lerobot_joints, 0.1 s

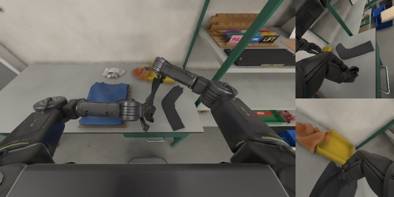R joints 69 16 -77 71 32 -81 79, 653 -85 279, 1 0 -100, 91 -41 1, 1, tips 12 27 105, 18 39 104, 2 41 107, -10 38 102, -23 40 92. L joints 60 34 -87 133 32 -75 55, 357 -11 279, 0 0 -100, -72 70 1, 0, tips 14 -32 104, 18 -43 106, 3 -37 105, -11 -38 102, -23 -40 92. Torso joints 750. Base. Head 0 54. Camera 127 0 772, 58 0 -82, 0 -100 0
{"right_j1.pos": 68.7, "right_j2.pos": 16.3, "right_j3.pos": -76.6, "right_j4.pos": 70.6, "right_j5.pos": 31.8, "right_j6.pos": -81.1, "right_j7.pos": 79.1, "right_grip.pos": 1, "right_thumb_x.pos": 11.9, "right_thumb_y.pos": 26.7, "right_thumb_z.pos": 105.2, "right_index_x.pos": 17.8, "right_index_y.pos": 39.0, "right_index_z.pos": 104.5, "right_middle_x.pos": 2.2, "right_middle_y.pos": 40.7, "right_middle_z.pos": 106.5, "right_ring_x.pos": -10.3, "right_ring_y.pos": 38.1, "right_ring_z.pos": 101.7, "right_little_x.pos": -22.8, "right_little_y.pos": 39.8, "right_little_z.pos": 92.2, "left_j1.pos": 59.6, "left_j2.pos": 33.6, "left_j3.pos": -87.0, "left_j4.pos": 133.2, "left_j5.pos": 32.2, "left_j6.pos": -74.9, "left_j7.pos": 55.2, "left_grip.pos": 0, "left_thumb_x.pos": 14.3, "left_thumb_y.pos": -32.1, "left_thumb_z.pos": 103.8, "left_index_x.pos": 18.0, "left_index_y.pos": -42.6, "left_index_z.pos": 105.7, "left_middle_x.pos": 3.2, "left_middle_y.pos": -37.1, "left_middle_z.pos": 105.3, "left_ring_x.pos": -10.5, "left_ring_y.pos": -38.1, "left_ring_z.pos": 102.5, "left_little_x.pos": -23.3, "left_little_y.pos": -39.6, "left_little_z.pos": 92.1, "t1.pos": 750.1, "forward.pos": 0.0, "left.pos": 0.0, "turn_left.pos": 0.0, "pan.pos": -0.1, "tilt.pos": 54.5}

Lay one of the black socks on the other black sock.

{"right_j1.pos": 71.5, "right_j2.pos": 20.8, "right_j3.pos": -80.6, "right_j4.pos": 73.2, "right_j5.pos": 36.0, "right_j6.pos": -78.8, "right_j7.pos": 79.6, "right_grip.pos": 0, "right_thumb_x.pos": 16.8, "right_thumb_y.pos": 63.8, "right_thumb_z.pos": 86.6, "right_index_x.pos": 14.7, "right_index_y.pos": 20.3, "right_index_z.pos": 94.6, "right_middle_x.pos": 4.6, "right_middle_y.pos": 28.9, "right_middle_z.pos": 100.0, "right_ring_x.pos": -10.3, "right_ring_y.pos": 38.5, "right_ring_z.pos": 102.1, "right_little_x.pos": -23.2, "right_little_y.pos": 40.2, "right_little_z.pos": 92.2, "left_j1.pos": 63.9, "left_j2.pos": 27.7, "left_j3.pos": -90.1, "left_j4.pos": 130.5, "left_j5.pos": 33.0, "left_j6.pos": -76.1, "left_j7.pos": 60.0, "left_grip.pos": 1, "left_thumb_x.pos": 17.4, "left_thumb_y.pos": -62.9, "left_thumb_z.pos": 86.8, "left_index_x.pos": 15.2, "left_index_y.pos": -21.1, "left_index_z.pos": 94.5, "left_middle_x.pos": 4.8, "left_middle_y.pos": -28.2, "left_middle_z.pos": 99.9, "left_ring_x.pos": -10.4, "left_ring_y.pos": -38.8, "left_ring_z.pos": 102.5, "left_little_x.pos": -23.2, "left_little_y.pos": -40.1, "left_little_z.pos": 92.0, "t1.pos": 749.6, "forward.pos": 0.0, "left.pos": 0.2, "turn_left.pos": 0.0, "pan.pos": 0.0, "tilt.pos": 54.5}
